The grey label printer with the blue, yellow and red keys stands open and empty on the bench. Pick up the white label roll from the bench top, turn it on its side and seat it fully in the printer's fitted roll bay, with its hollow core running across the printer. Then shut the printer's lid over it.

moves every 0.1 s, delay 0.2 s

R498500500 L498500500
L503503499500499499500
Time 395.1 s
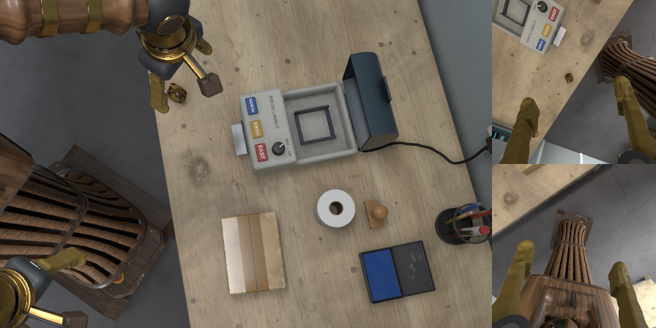C578 R436664242500600500444500417100e379604192 L478672322500600499444499417100e414577300

L511510494499497497500
R498499502 L521520488498495494500
L530528481497493492500
L537534477497492490500
L541538474496491489500e546530486
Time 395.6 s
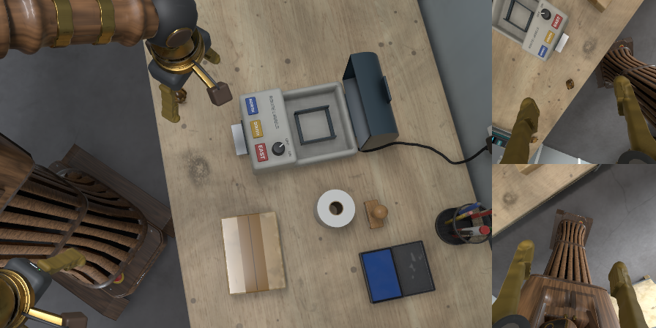C578 R435664242500600500444500417100e379604192 L484678318505600498448501415100e419580300

L543540473496491488500
L544541473496490488500
L545541473496490488500
L545541473496490487500
L544540473496490487500
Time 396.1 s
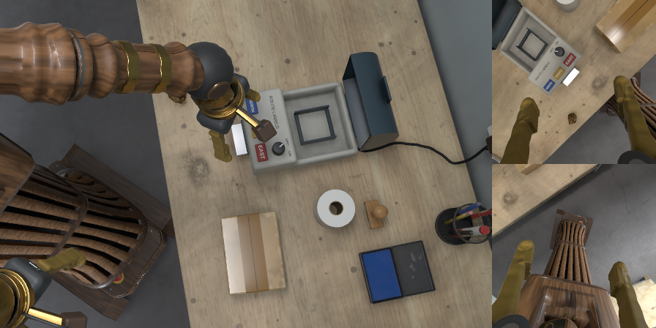C578 R435664242500600500444500417100e379604192 L504696306521598495461503408100e435589297

L544541474496490487500
L543541474495490488500e538555482
L543541475495490488500e535560480
L543541476496490487500e531564478
L543541476496489487500e527569477
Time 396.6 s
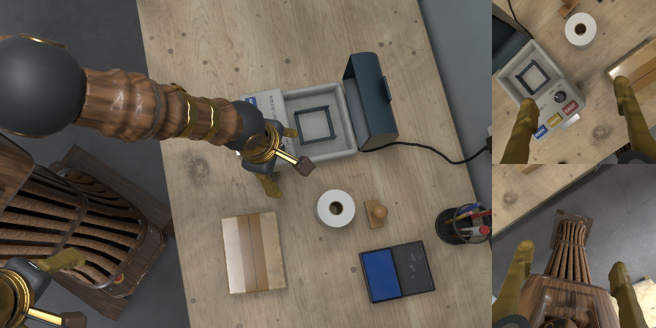C578 R435664242500600500444500417100e379604192 L522713295536593494474504403100e447601296

L540539478496490488500
L536535480496491489500
L528528484497493490500
L520521489498495492500
L511512495498497494500
